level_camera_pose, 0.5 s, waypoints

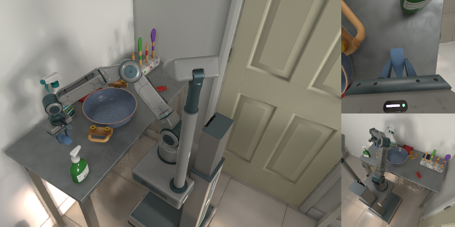R -448 1010 809, 0 100 0, -56 0 -83, 34. Base. Camera 1108, 4 71 71, 100 -6 0
R388752452500600500444500417034 B500500500

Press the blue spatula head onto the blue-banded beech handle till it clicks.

R397743469499600500429499430033
